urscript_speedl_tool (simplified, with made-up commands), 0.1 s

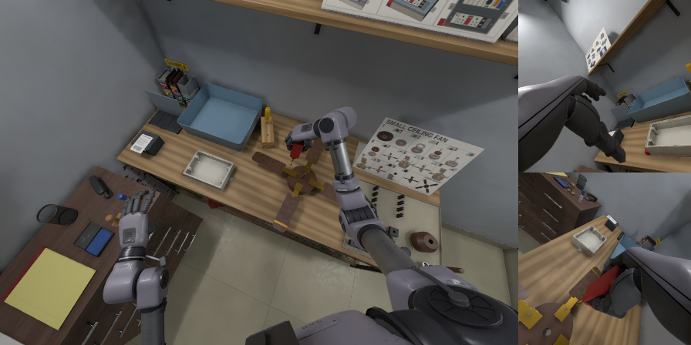R 161 631 392, 2 100 0, -96 2 28, 36, tips 15 22 124, 23 72 125, 5 72 126, -13 70 122, -32 66 110. L -355 587 128, -10 71 70, 10 71 -70, 96, tips 15 12 123, 26 -105 124, 5 -106 125, -16 -106 122, -40 -102 103. Base. Head -18 66. Camera 915, 0 91 41, 100 0 0

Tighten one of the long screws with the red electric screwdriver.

right: speedl(in_tool([0.054, -0.042, 0.065, 0.00, 0.00, -0.52]), a=5)
right: rq_move(199)
right: set_thumb([0.000, 0.000, 0.000])
right: set_index([0.000, 0.000, 0.000])
right: set_middle([0.000, 0.000, 0.000])
right: set_ring([0.000, 0.000, 0.000])
right: set_little([0.000, 0.000, 0.000])
left: speedl(in_tool([0.000, 0.000, 0.000, 0.00, 0.00, 0.00]), a=5)
left: rq_move(0)
left: set_thumb([0.000, 0.000, 0.000])
left: set_index([0.000, 0.000, 0.000])
left: set_middle([0.000, 0.000, 0.000])
left: set_ring([0.000, 0.000, 0.000])
left: set_little([0.000, 0.000, 0.000])
set_base([0.000, 0.000, 0.00])
set_head([0.00, 0.00])
